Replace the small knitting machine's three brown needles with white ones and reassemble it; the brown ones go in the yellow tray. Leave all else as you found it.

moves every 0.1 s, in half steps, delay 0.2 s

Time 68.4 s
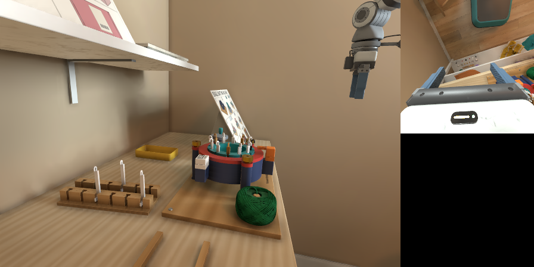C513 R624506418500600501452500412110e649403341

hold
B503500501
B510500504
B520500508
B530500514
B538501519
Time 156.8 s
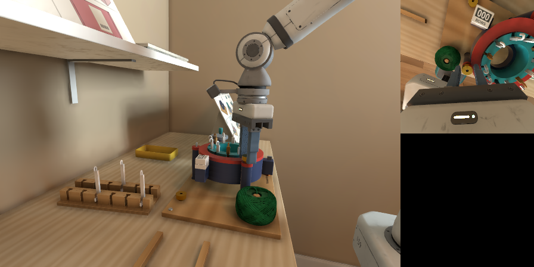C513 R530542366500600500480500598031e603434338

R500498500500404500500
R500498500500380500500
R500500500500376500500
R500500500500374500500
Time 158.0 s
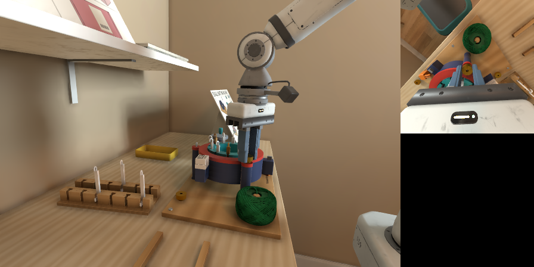C513 R530542366500600501429500429024e604434337

R500500500500376500500
R500500500500374500500
R498500499500374500500
R498500499501374498500
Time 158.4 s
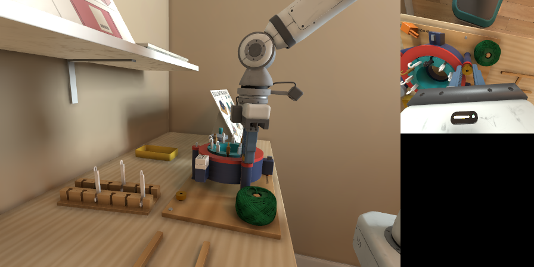C513 R530542366499600501510501401024e604434337

R498500499501374498500
R498500499500374500500
R498500499500374500500
R500500500500374500500
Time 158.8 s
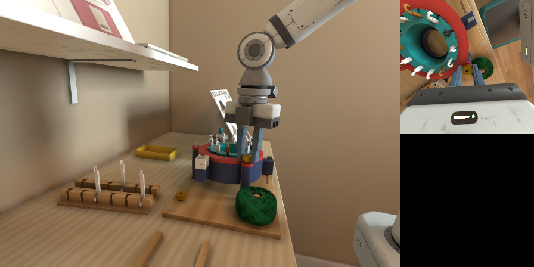C513 R530542366499600501584501446024e604434337

R500500500500374500500
R500500500500376500500
R500500500500384500510
R500500500500426500507
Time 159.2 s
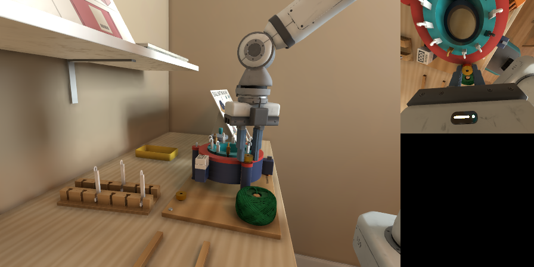C513 R530542366499600500595501532024e604434337

R500500500500482500500
R500500500500548500500
R500500500500598500500
R500500500500622500500
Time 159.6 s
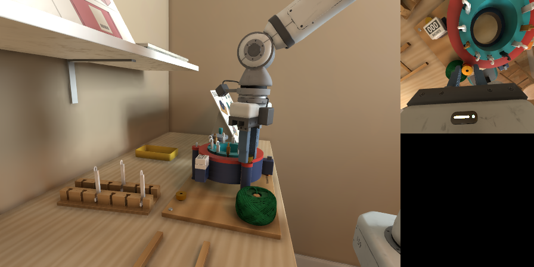C513 R530542366499600500566501575031e604434338

R500500500500626500500
R500500500500626500500
R500500500500624500500
R500500500500624500500
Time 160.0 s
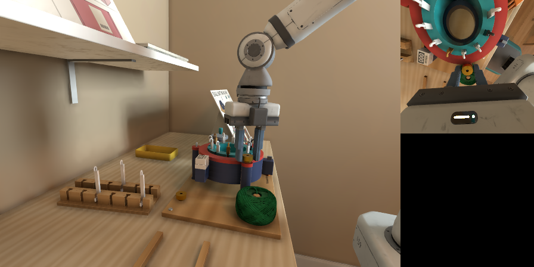C513 R530542366499600500600501508031e604434338

R500500500500626500500
R500500500500626500500
R500500500500626500500
R500500500500626500500
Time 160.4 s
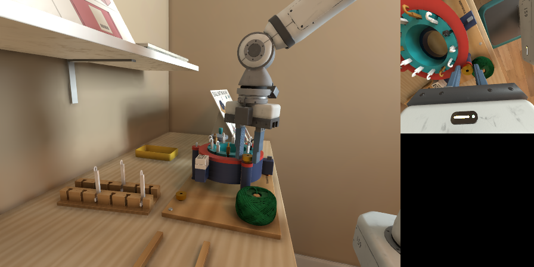C513 R530542366499600501569501427031e604434337

R500498500500626500500
R500498500500626500500
R500500500499626502500
R500500500499624502500
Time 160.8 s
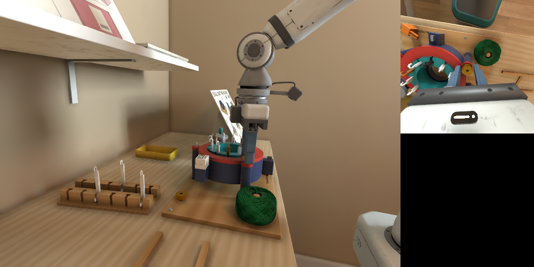C513 R530542366500600501486501401031e604434338

R500500500500624500500
R500500500500626500500
R500500500500626500500
R502500501500626500500
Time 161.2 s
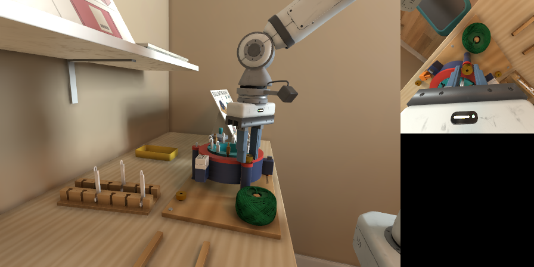C513 R530542366500600501414500449031e604434338

R500500500500626500500
R500500500500626500500
R500498500500626500500
R500498500500626500500
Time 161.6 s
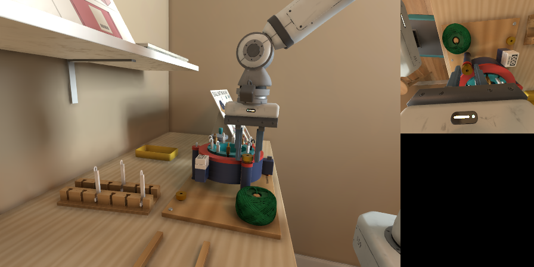C513 R530542366500600501406500535031e603434338

R500500500500616500500
R500500500500576500500
hold
hold
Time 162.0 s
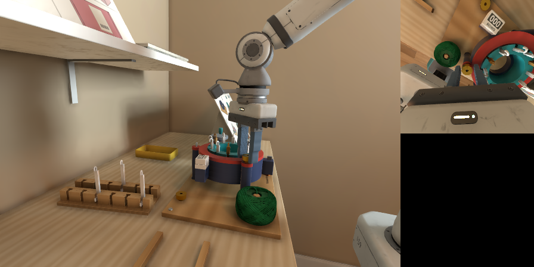C513 R530542366500600500467500594031e603434338

hold
R500500500502496501469
R500500500500486500500
R501500498500446500500
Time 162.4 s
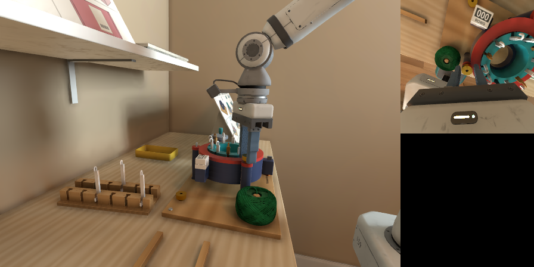C513 R530542366500600500480500598031e603434338

R500500500500404500500
R500500500500380500500
R500500500500374500500
R500500500500374500500
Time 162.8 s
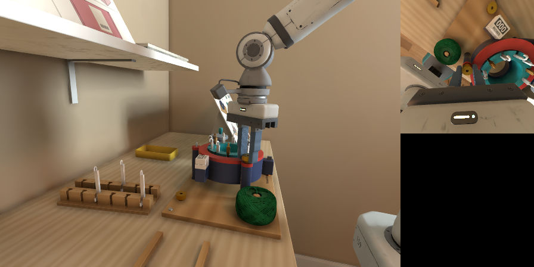C513 R530542366500600500438500578025e603434338

R500500500500374500500
R500500500500374500500
R500500500500374500500
R500500500500374500500
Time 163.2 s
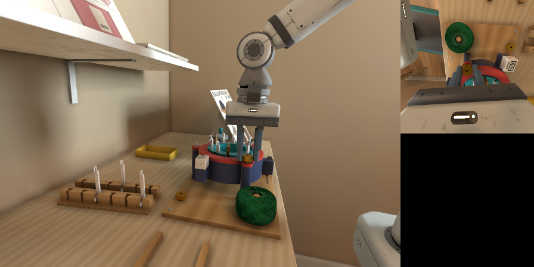C513 R530542366500600501400500500025e604434338

R499500502500374500500
R499500502500374500500
R499500502500376500500
R500500500500376500500
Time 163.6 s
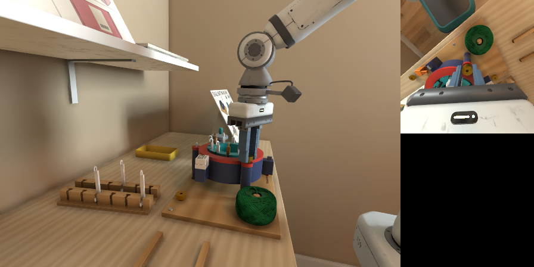C513 R530542366499600501438500422025e604434337

R500500500500374500500
R498500499500374500500
R498500499500374500500
R498500499500374500500
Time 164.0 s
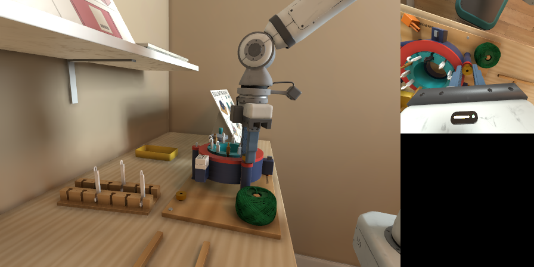C513 R530542366499600500522501402025e604434337

R498500499500374500500
R498500499500374500500
R498500499500374500500
R498498499500374500500
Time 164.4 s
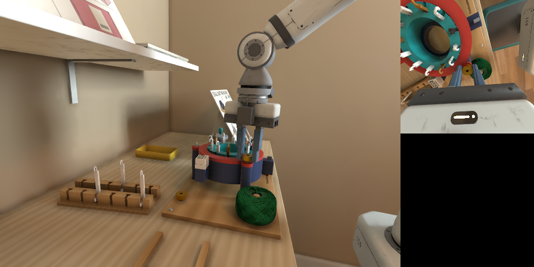C513 R530542366499600500590501456025e604434338

R500498500500374500500
R500498500500374500500
R500498500500384500510
R500498500500428500506
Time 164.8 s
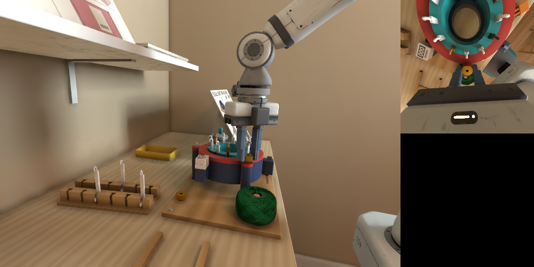C513 R530542366500600500590501543025e604434338

R500500500500482500500
R500500500500548500500
R500500500500598500500
R500500500500622500500
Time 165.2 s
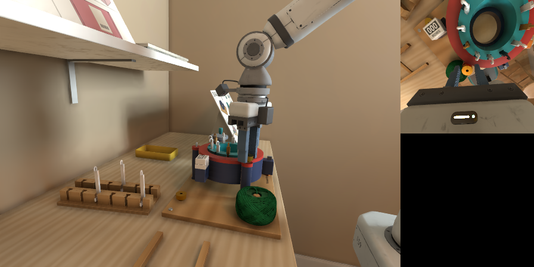C513 R530542366500600500568500573035e604434338

R500500500500624500500
R500500500500626500500
R500500500500626500500
R500500500500626500500
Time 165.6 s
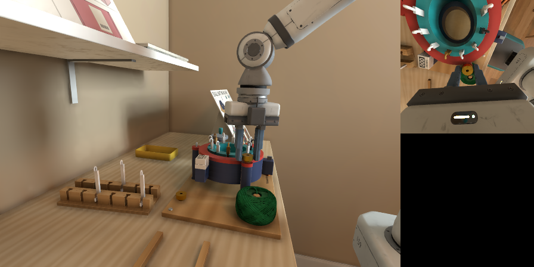C513 R530542366499600500600501497031e604434338

R500500500500624500500
R500498500500626500500
R500498500500626500500
R500500500500626500500
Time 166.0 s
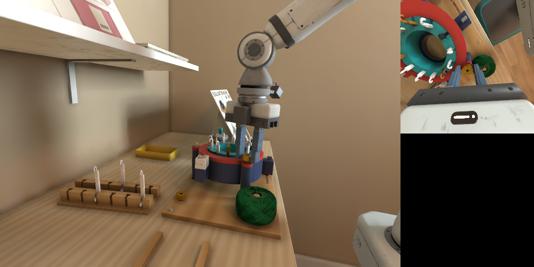C513 R530542366499600500560501420031e604434337

R500500500500624500500
R500500500500626500500
R500500500500626500500
R500500500500626500500
